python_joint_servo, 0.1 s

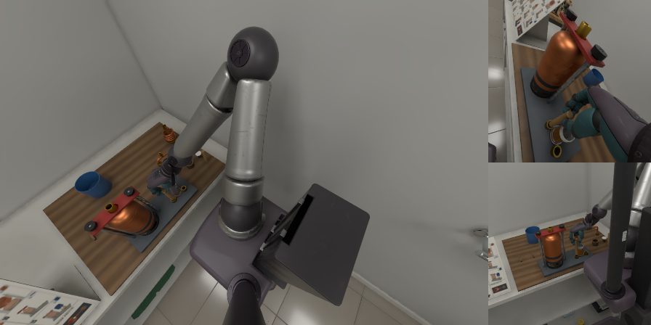R joints 61 38 63 137 -18 0 -38, 387 80 899, 1 5 -100, 69 72 5, 7, tips 15 36 124, 24 60 125, 6 56 125, -10 43 56, -22 42 51. Torso joints 678. Base. Camera -19 98 1548, 30 -42 -86, -81 -58 0
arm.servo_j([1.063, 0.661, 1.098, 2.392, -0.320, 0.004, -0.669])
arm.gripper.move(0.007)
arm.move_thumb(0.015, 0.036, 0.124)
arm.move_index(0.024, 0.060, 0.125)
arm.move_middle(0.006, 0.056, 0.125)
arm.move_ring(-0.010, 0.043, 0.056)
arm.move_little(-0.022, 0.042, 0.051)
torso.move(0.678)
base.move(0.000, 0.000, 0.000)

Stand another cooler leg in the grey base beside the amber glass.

arm.servo_j([1.035, 0.675, 1.057, 2.399, -0.330, -0.034, -0.679])
arm.gripper.move(0.000)
arm.move_thumb(0.016, 0.046, 0.121)
arm.move_index(0.023, 0.054, 0.123)
arm.move_middle(0.006, 0.054, 0.124)
arm.move_ring(-0.011, 0.042, 0.056)
arm.move_little(-0.021, 0.042, 0.051)
